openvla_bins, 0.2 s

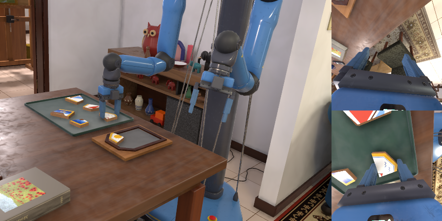R -237 14 1449, -10 93 34, 81 -12 57, 57. L 129 10 1049, -27 96 4, 96 27 -3, 94. Base. Camera 558, 10 -93 -34

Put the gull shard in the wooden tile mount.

129 120 125 128 128 128 124 128 128 128 128 128 128 255 128 128 128
